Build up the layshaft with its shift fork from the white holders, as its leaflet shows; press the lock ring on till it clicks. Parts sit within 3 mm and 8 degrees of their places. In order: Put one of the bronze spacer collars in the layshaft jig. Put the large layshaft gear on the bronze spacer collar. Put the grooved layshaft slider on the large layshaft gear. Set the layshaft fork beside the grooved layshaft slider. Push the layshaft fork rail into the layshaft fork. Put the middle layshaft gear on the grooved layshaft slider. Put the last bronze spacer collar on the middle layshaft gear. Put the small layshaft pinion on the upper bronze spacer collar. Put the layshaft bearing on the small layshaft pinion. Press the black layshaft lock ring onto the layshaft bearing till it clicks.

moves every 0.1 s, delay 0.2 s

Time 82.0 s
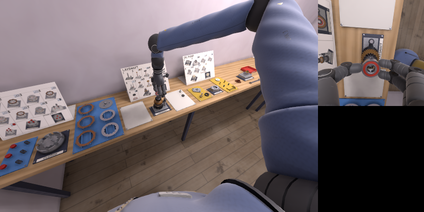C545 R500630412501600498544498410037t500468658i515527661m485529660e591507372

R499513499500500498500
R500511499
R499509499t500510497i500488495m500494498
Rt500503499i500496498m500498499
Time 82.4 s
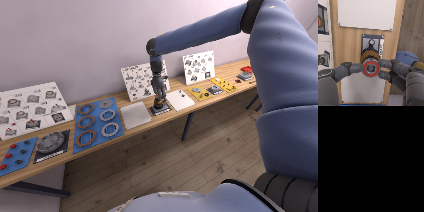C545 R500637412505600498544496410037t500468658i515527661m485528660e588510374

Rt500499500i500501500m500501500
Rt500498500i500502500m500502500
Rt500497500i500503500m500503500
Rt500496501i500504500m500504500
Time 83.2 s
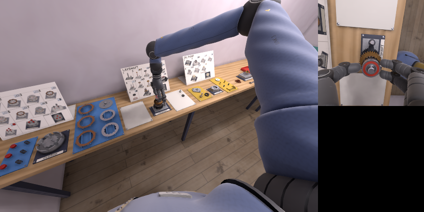C545 R500639412505600498544496410051t500461662i515535662m485535662e588511374

R500491499500500501500
R500482499t500502498i500497497m500497497
R507473504500500502500t500506498i500495497m500495498e513487492
R518471511500500503500i500495497m500495498
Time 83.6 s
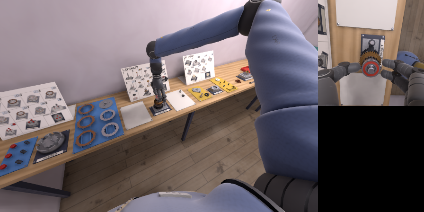C545 R500636412504600498544497410052t500462661i515537663m485536663e590509373

R532486521t500503499i500496499m500496499
R543508529499500501500i500495499m500495499
R548522534i500496500e522516499
R549525534t500504500i500500499m500499500e520516499
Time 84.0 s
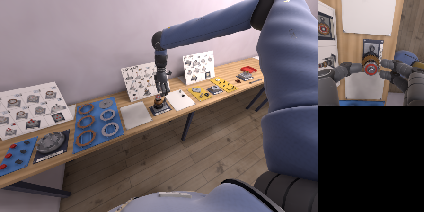C545 R508628417501600498544498410041t500468659i515532660m485532660e597506370

R549524532t500507498i500499499m500499499e518517499
R548523532t500501500i500499500m500499500e517518499
R549523533t500502499i500496500m500496499e514518500
R548523532t500499501i500499501m500499501
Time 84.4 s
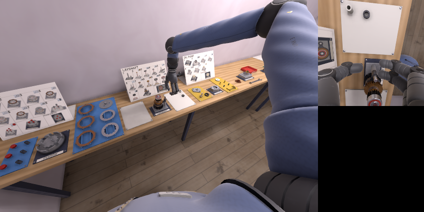C545 R528639431501600497544496410036t500471658i515529659m485529660e605513369

R546523531t500501500i500499500m500499500e514530502
R544521530t500499501i500501501m500501501e512532503
R536517523m500501500
R525511516
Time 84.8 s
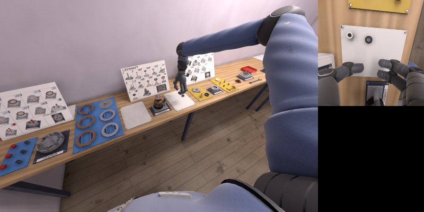C545 R550650447501600497544497410033t500471658i515527660m485527660e613524370

R512505508
R504501502
hold
R499498499501500500500
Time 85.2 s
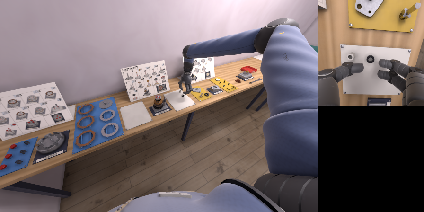C545 R560655453501600497544497410034t500471659i515527660m485527660e613527370

hold
hold
hold
R498506499
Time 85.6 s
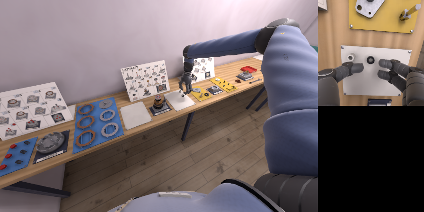C545 R560655454501600498544497410034t500471659i515527660m485527660e614527370

R498515498
R499523498
R499524499t500501500i500499500
R499520499t500503499i500498499m500498499e499522504
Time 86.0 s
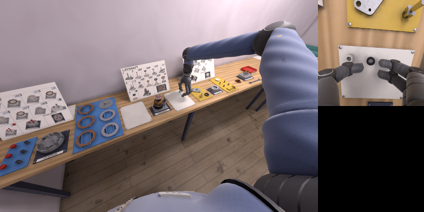C545 R560659453501600498544497410034t500471659i515527660m485527660e613529370

R499513499t500502500i500498500m500498500e499517503
Rt500503499i500496498m500496499
R502510498t500508497i500492496m500492497
Rt500514494i500487494m500487494
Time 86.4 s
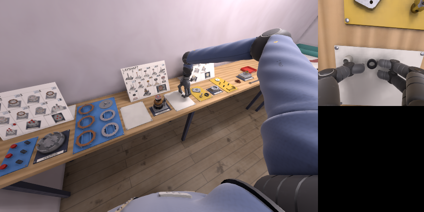C545 R559665454500600500545500411029t500474657i515526660m485526660e614535372

Rt500513495i500487495m500487495
Ri500489497m500490497
Rt500505500
Rt500504501i500493499m500494500
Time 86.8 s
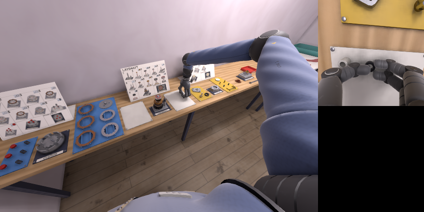C545 R560668454501600499545498411003t500489651i515514655m485514655e614536371

Rt500504501i500495500
Rt500505500i500495501m500495501
Rt500496507i500504506m500503506
Rt500498506i500501505m500501505
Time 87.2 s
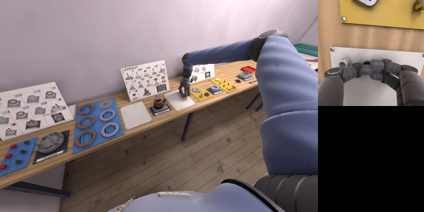C545 R560668453501600498544498410000t500494652i515507655m485507655e613536371

Ri500500504m500500504
R499499499t500500501i500500501m500500501
Rt500507496i500495497m500495497
Rt500513491i500490494m500490494
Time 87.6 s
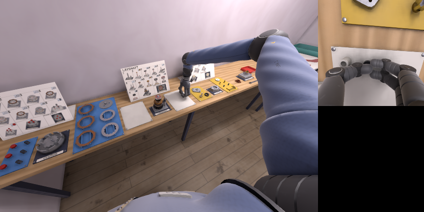C545 R560667454501600498544498410000t500492657i515507659m485507659e613535372

Rt500513491i500489494m500489494
R500499498t500511493
R500498498t500511493i500490495m500490495
R500494499
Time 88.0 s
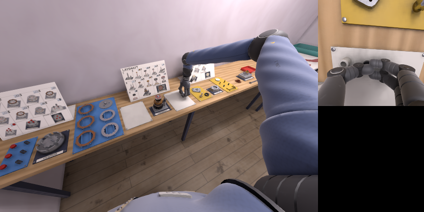C545 R560667454501600498544497410000t500496655i515505657m485505657e613535371

R499490499t500510494i500491496m500491496
R498488500t500500498i500501499m500501499
R498487501t500485502i500513501m500513501
R498486502t500481503i500517502m500517502
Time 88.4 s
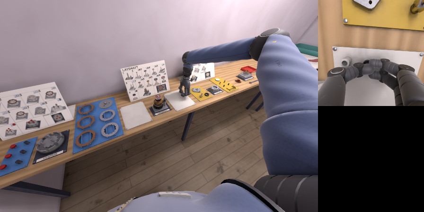C545 R559664454501600498544498410000t500496655i515505658m485505658e613534371

R498485503t500480503
R497485502t500486502i500514502m500514502
R497487501
R498491500t500496501
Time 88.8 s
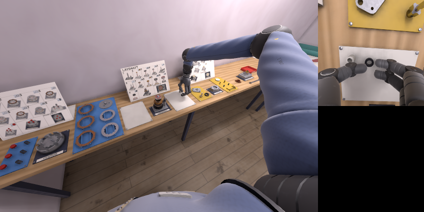C545 R559660455501600498544498410021t500476658i515520659m485520659e613532371

Rt500499500
hold
hold
hold
R499498499
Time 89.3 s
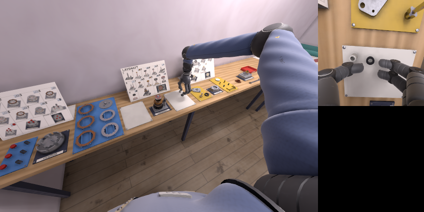C545 R559657455501600498544498410034t500471658i515528660m485528660e612530371

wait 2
R499505499
R499512499
R499518499
R500519500
R500517499
